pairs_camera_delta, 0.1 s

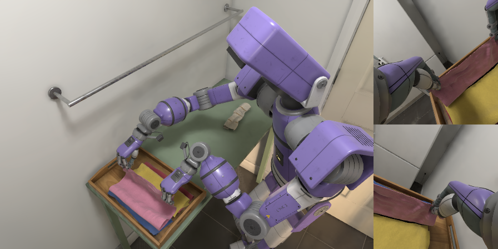R -244 177 1067, -12 82 56, -77 27 -57, 0, tips 15 44 124, 22 51 126, 4 50 127, -13 47 122. L -70 272 958, -16 80 58, 75 -29 60, 0, tips 16 -42 126, 23 -52 126, 5 -48 126, -13 -47 122. Base. Camera 972, -2 -74 -68

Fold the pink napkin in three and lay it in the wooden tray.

R: position x=+0 y=+0 z=+0 rotation rx=+0.2 ry=+0.2 rz=-0.2 grip=+1 thumb thumb_x=+2 thumb_y=+14 thumb_z=-6 index index_x=-2 index_y=-10 index_z=-4 middle middle_x=+1 middle_y=-7 middle_z=-3 | L: position x=+0 y=+0 z=+0 rotation rx=+0.2 ry=+0.2 rz=-0.2 thumb thumb_x=+1 thumb_y=-20 thumb_z=-7 index index_x=-2 index_y=+12 index_z=-4 middle middle_x=+0 middle_y=+5 middle_z=-3 | base forward=+0 left=+0 turn_left=+0.0
